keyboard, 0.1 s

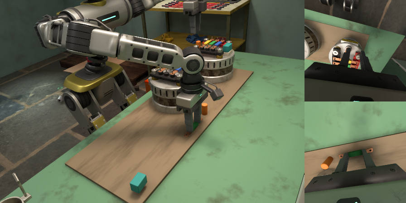R 79 472 629, 1 100 0, -58 0 -82, 42. L 151 307 1064, 0 100 0, 60 0 80, 29. Base. Camera 1338, -5 52 85, 99 10 0

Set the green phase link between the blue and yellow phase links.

R> r5 w1 x6
